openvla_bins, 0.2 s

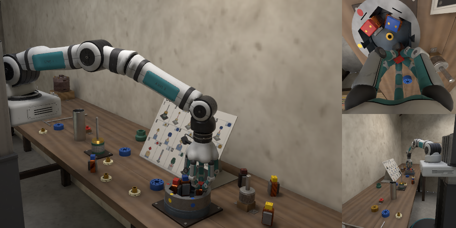R 98 224 1154, -1 96 28, 93 11 -36, 17, tips 0 -16 146, 17 -6 146, 9 13 146, -10 13 146, -16 -6 146. Base. Camera 638, 2 -96 -28

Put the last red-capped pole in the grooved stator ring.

128 130 129 128 128 128 2 128 127 128 129 128 128 129 130 129 128 128 128 127 127 129 128 128 128
